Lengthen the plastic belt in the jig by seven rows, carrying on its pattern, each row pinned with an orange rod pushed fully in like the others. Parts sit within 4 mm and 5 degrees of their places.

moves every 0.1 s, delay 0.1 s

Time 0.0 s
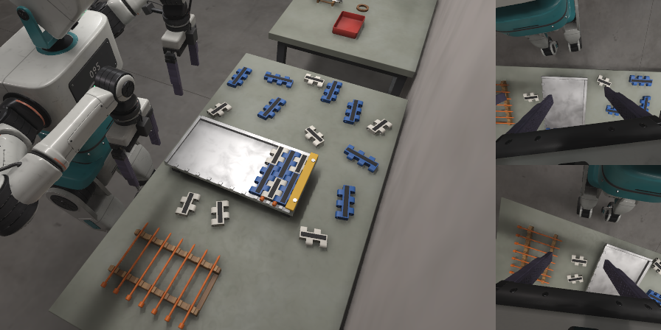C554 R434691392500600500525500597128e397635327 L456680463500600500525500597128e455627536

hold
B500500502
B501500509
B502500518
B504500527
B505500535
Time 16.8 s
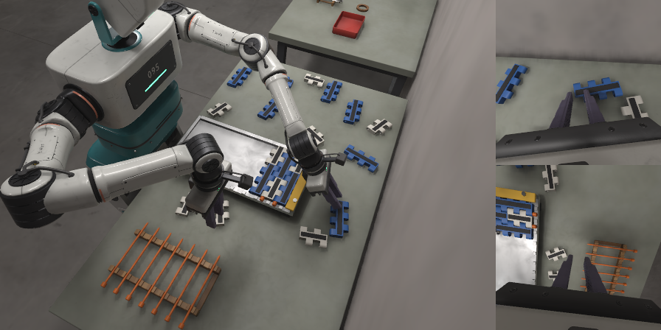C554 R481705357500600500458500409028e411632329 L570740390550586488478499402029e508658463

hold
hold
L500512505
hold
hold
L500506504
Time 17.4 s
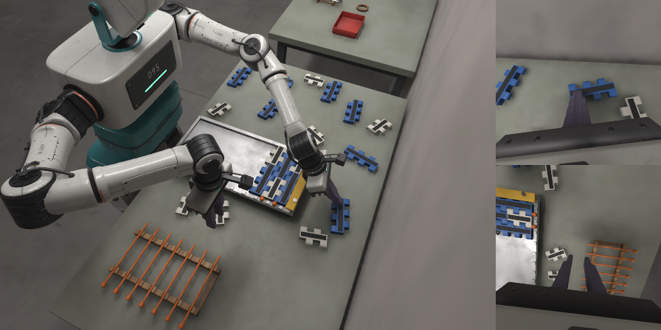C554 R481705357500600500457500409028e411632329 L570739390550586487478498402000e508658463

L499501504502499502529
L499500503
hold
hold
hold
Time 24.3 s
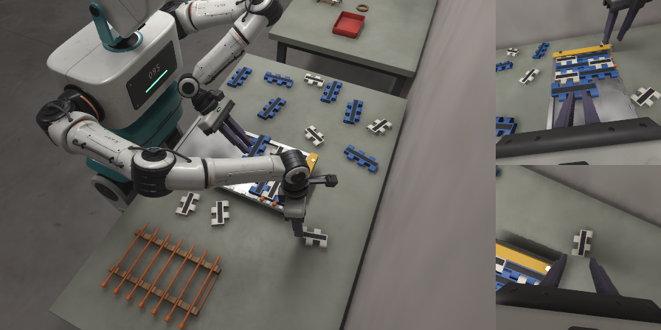C554 R538731367517599497481500402056e454650355 L502723429564571471458500409018e512633482

R501505500 L500500500
hold
hold
hold
hold
L508502498
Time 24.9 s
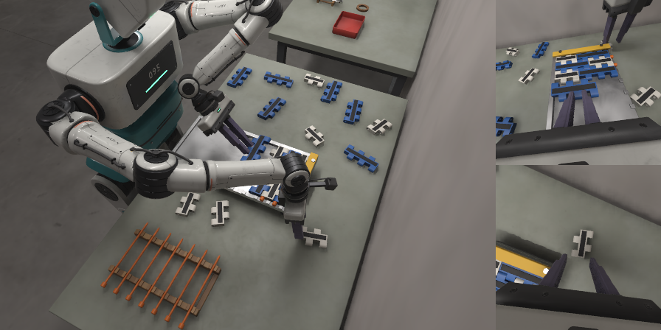C554 R539733367517598497481500402056e454652356 L502723429564571471458500409018e512634482

L515505495
L515508495
L510510496
L505510497e500504496
L502509499
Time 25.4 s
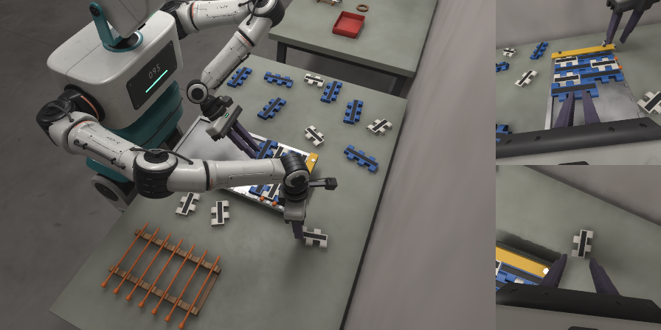C554 R539733367517598497481500402056e454652356 L508727427564571471458500409018e514636484

L500506499
L501504500500500500511
hold
hold
L500502500
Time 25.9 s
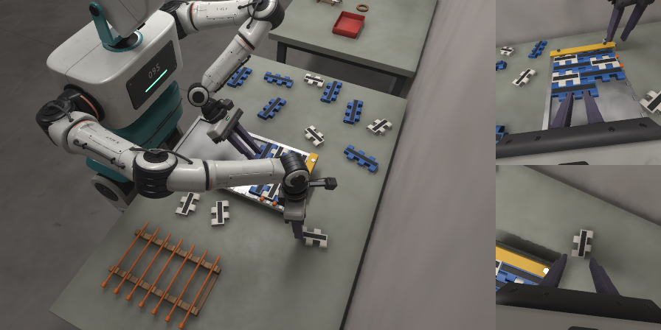C554 R538733367517598497481500402056e454652356 L508729427564571470458500409029e514637483

hold
hold
hold
R502503502 L500492500
R503506503499499500500 L502484501
R502508502 L510479506500501500500
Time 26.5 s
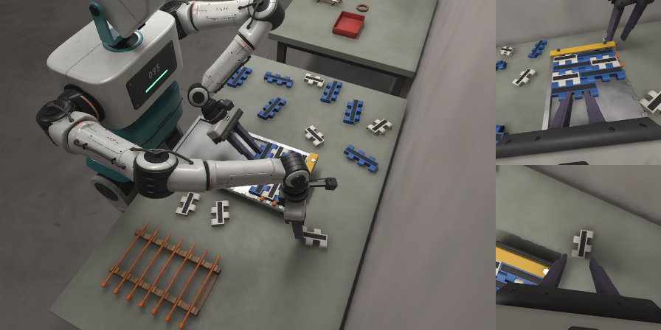C554 R539734367517598497481500402056e455652356 L508728426564571470458500409029e514637483

R502510500 L521479511501503501500
R503515500 L532487516502505502500e503483556
R504518500 L540496520502505503500
R503515499 L544502522502505503500e504513571
R502510499500500500460 L545503523502506503500e501528573
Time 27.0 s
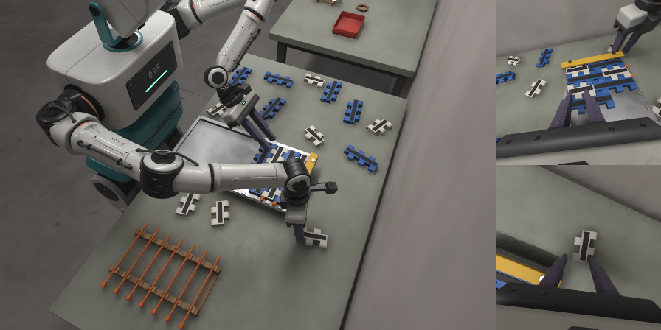C554 R540741367517598496482499402056e457657359 L522720433560573468452501412029e515629507

R501505500500500500460 L545504524502506503500e495532567
R500502501500500500460 L545504523502506502500e491531556
L545504523502506502500e488526545
R500500500500500500460 L545504524502506502500e487517534
R500500500500500500490 L544504524502506502500
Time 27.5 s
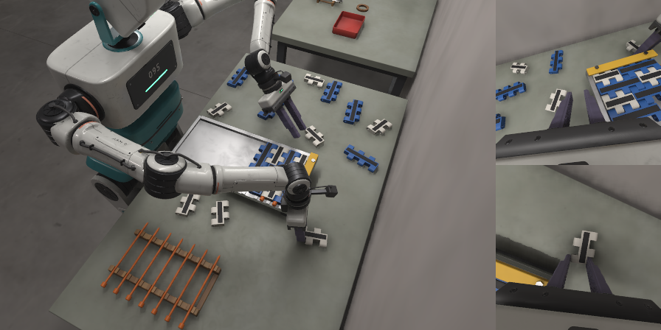C554 R541743367517598496482499402038e457659359 L547722446552578465443501418029e511644541

R500500500500500500490 L544504523503506502500e492509517
R500500500500500500490 L545504522503506502500e496508509
L545504523502506503500e499506503
L545503523502506503500e501503499
L544503523502506502500
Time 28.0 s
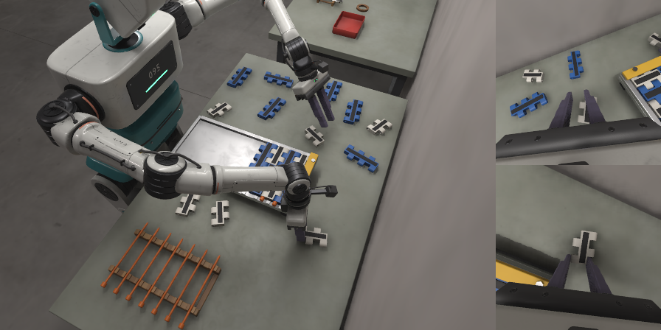C554 R541743367517598496482499402038e457659359 L571725460543582463434501425029e508649549

L544504522503507502500
L544505522503506502500
L542506520502505502500
L539507518502505501500
L532510512502504500500
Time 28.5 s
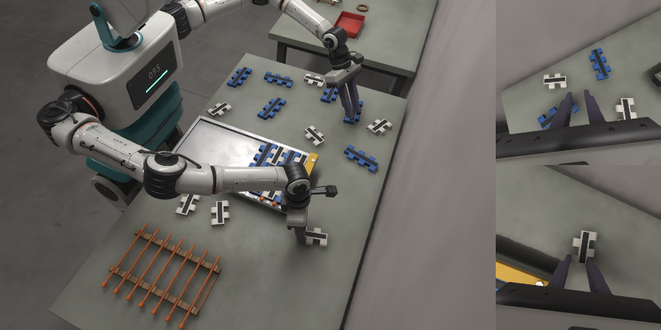C554 R541743367517598496482499402038e457659359 L595727472534586461426500433029e513653541

L524512505501502500500
L514511500501501500500
L507509498
hold
L501501500
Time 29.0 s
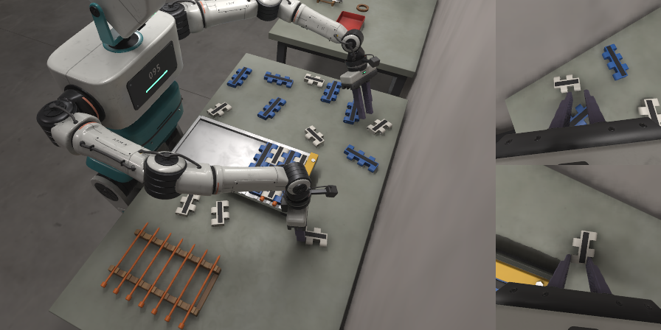C554 R541743367517598496482499402038e457659359 L606733475531587461423500436029e518660530

hold
hold
R500492500 L503507498
R500482500 L505514495
R500471500 L506518492
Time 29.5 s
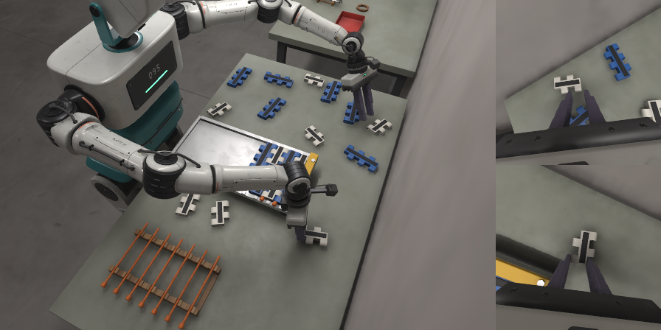C554 R541741367517598496482499402038e457658359 L607735474532587462423500436029e518660529

R499463501 L506518492
R495459504500497500500 L505514493
R490461510501493500500 L504508496500500499471
R483468518501488500500 L502504499
R477477524500484501500
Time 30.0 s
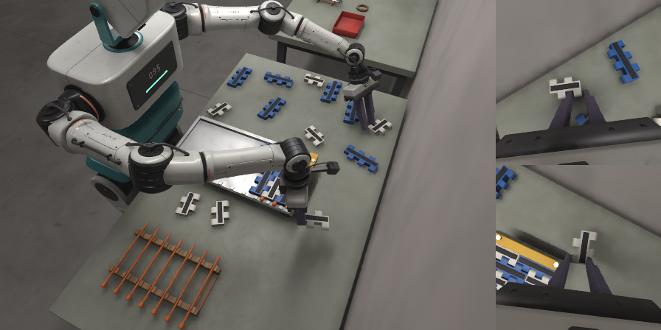C554 R538721370518598498489500401038e454647356 L610743471532587462423500436029e520666521

R474487527500482501500e486483488 L500500500
R473494528500482501500
R473499528500481501500
R473500528501481501500
R474500528501482501500
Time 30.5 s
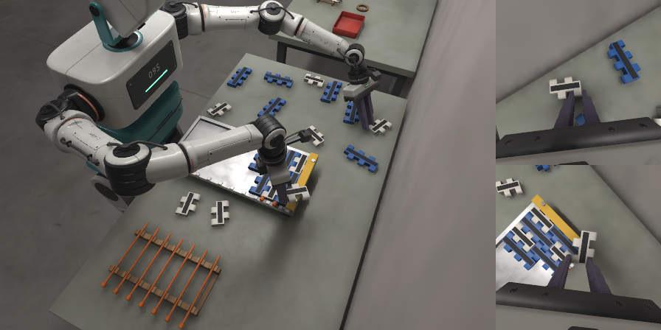C554 R523716385517598503524499403038e446639349 L610743471532586462423500436018e520666521

R474500528500482500500
R473500528500481500500
R473500528501481501500
R473501528501481501500
R473501528500482501500
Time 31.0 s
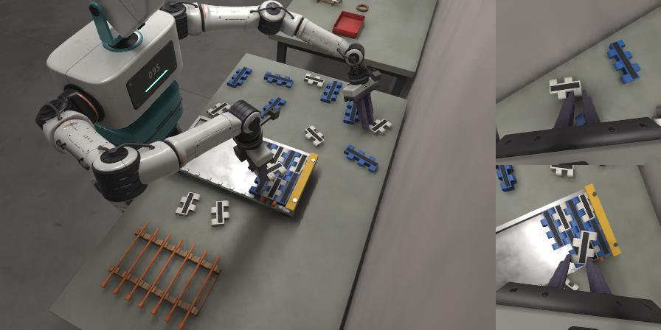C554 R508716401515598509557499418038e442638345 L610743471532587462423500436018e520666521

R474500528500482501500e500496502
R474501528500481501500e501496503
R473503528500481500500
R474505527501482500500
R477512525501484501500
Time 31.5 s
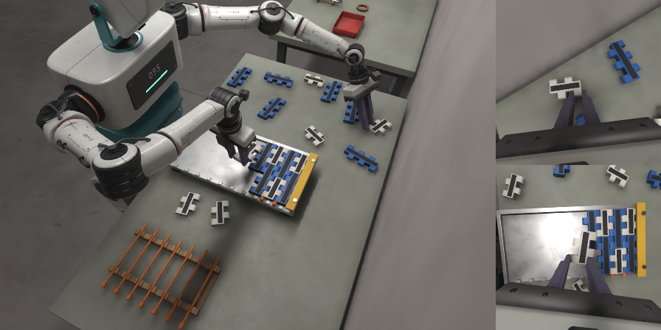C554 R493717416511599513582499443038e443636347 L610743471532587462423500436018e520666521

R480519520500487501500
R488521512500492500500
R496519505501497500500
R499517501
R500515500500500500500
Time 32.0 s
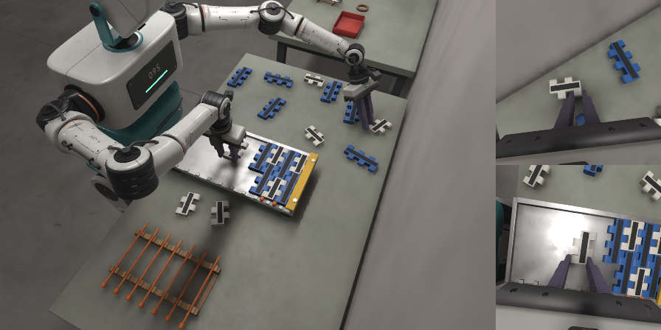C554 R486727423507599516590500457038e446641348 L610743471532587462423500436018e520666521

R500510500
R500507500500500500518
hold
hold
hold
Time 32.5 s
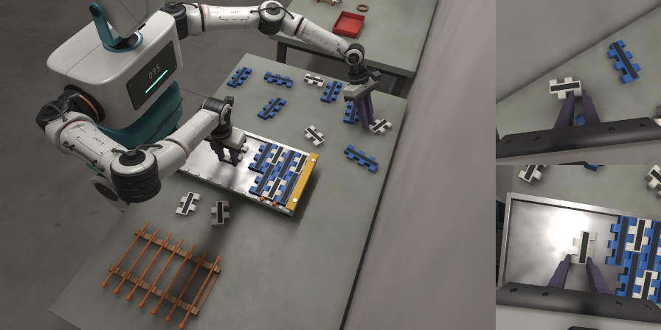C554 R486731423507598516590500457038e447644349 L610743471532587462423500436018e520666521

hold
hold
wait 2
R500492500
R500484500500501500500
R500480501499505500500e498485503
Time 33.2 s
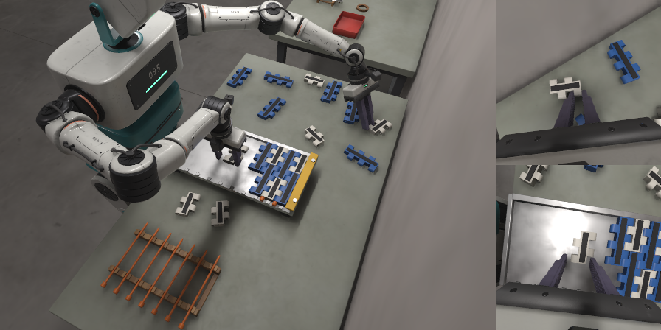C554 R486729423507598516590500457056e447643349 L610743471532587462423500436018e520666521

R500480503499510501496e499483505
R500485504500515502500
R501491504500517502493
R501494504499517502500
R500494505499518502500
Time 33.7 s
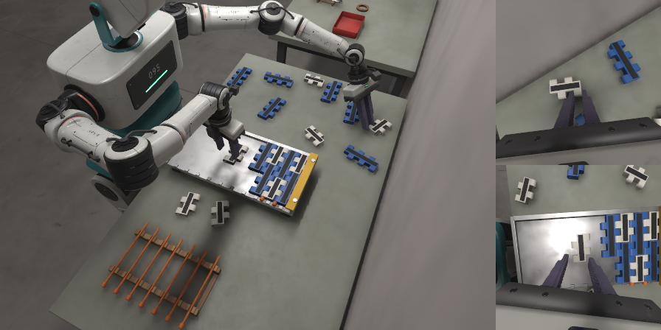C554 R486721425508599513577502437049e447637351 L610743471532587462423500436018e520666521

R500495505499518502500
R501496505499517502496
R501497505499517502500
R500497504500518502500
R500497504500518502500
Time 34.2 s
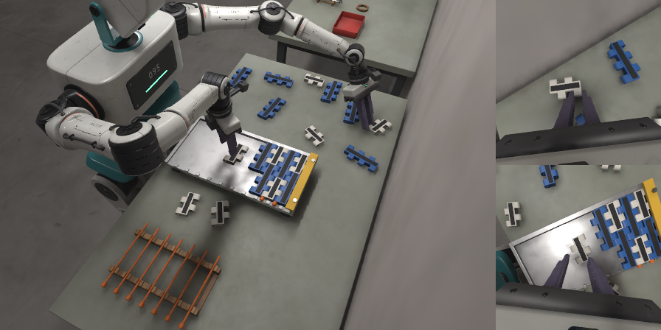C554 R486718428508599508551503414045e449632356 L610743471532587462423500436018e520666521

R501497504499517502495
R501498505499517502500
R500498505499517502500e503491512
R500498505499517502500
R501498505500518502495
